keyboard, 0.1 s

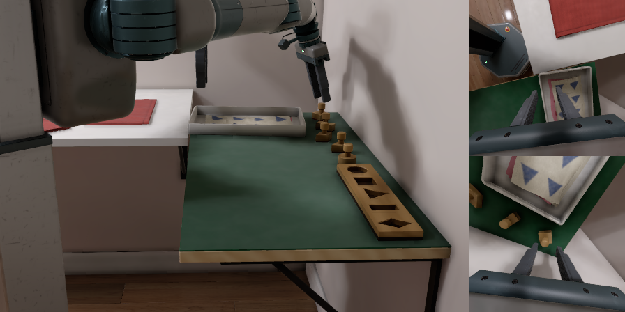R 269 394 1671, 28 96 9, -31 0 95, 48. L -86 319 1519, 0 100 0, 4 0 100, 48. Base. Camera 466, 0 33 94, 100 -1 0

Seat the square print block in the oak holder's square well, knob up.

R> f8
